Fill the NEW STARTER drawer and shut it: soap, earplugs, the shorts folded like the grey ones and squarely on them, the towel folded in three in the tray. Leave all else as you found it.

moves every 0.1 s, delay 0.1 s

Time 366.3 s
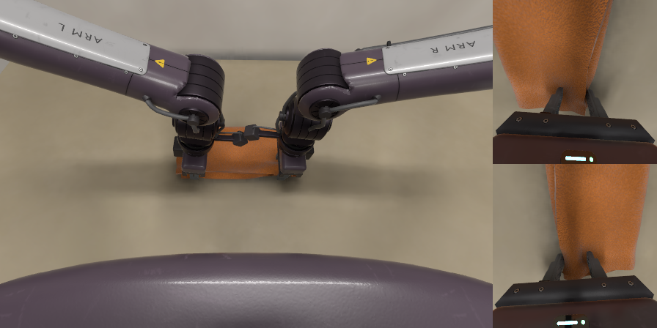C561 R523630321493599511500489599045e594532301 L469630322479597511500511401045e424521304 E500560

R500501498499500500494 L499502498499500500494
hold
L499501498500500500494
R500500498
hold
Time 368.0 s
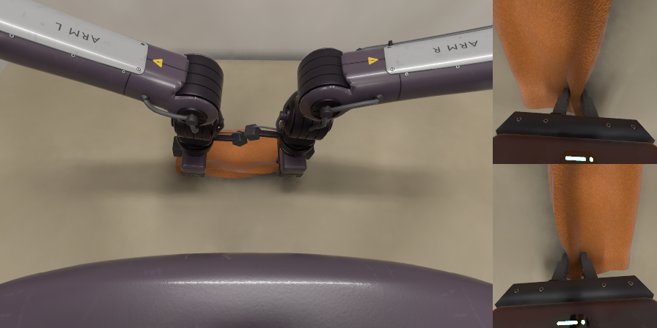C561 R523630321493599511500489599024e594531301 L469630322480597511500511401023e424521303 E500560

hold
hold
R500501499500501500492 L499502498500500501492
hold
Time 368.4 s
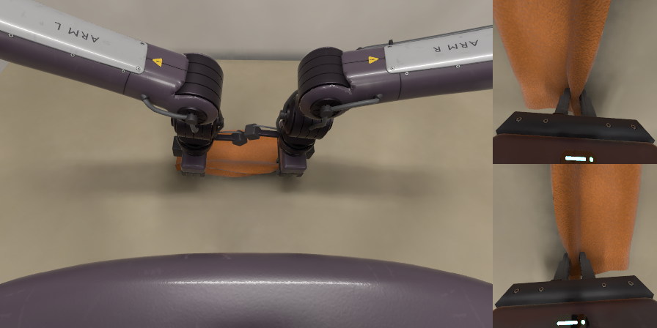C561 R523630321493599511500489599019e594531301 L469630322480597511500511401018e424521303 E500560

L499501498499500500500
hold
R500501498499500499493 L499502498499500500493
Le503500501
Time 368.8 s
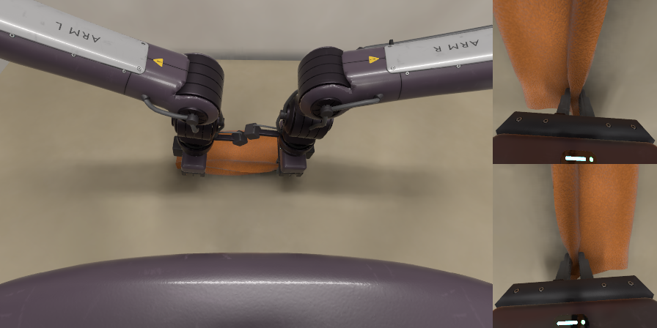C561 R523630321493599511501489599015e594531301 L469629322479597511499511401015e424521303 E500560

R500502498500500500500 L499501498
hold
hold
hold
